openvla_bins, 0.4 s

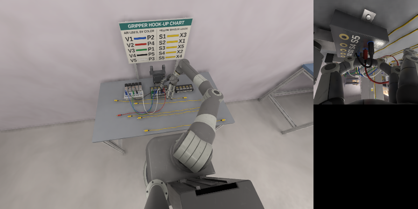R 60 -135 1063, -58 68 45, 48 73 -48, 5, tips 0 -16 158, 30 110 169, 0 12 160, -30 107 171. Base. Camera 1763, 0 -52 -86

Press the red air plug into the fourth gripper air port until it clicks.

129 130 132 128 128 128 0 128 128 128 128 124 130 128 127 127 128 129 128 128 128 128
